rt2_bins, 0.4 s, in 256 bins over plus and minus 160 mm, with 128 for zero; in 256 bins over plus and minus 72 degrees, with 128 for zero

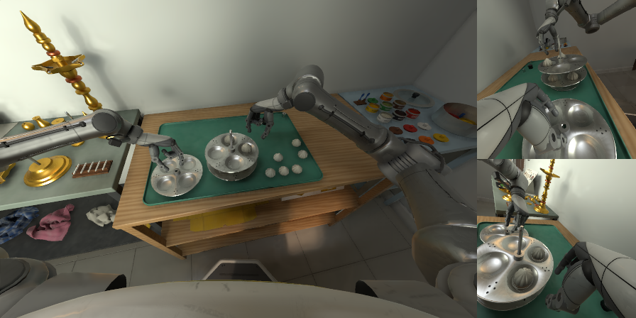R 592 -56 132, -19 15 -97, 60 80 0, 27, tips 14 21 134, 17 80 135, 7 47 80, -11 43 71. L 487 254 56, -34 -23 -91, -55 84 -1, 22, tips 14 -24 134, 16 -78 135, 7 -47 80, -11 -44 71. Camera 132 2 535, 63 1 -77, 2 -100 0

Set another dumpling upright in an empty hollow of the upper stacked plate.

0 114 75 90 118 115 136 189 128 128 128 128 128 128 128 128 128 128 128 128 128 128 128 128 128 128 199 128 128 128 128 128 128 128 128 128 128 128 128
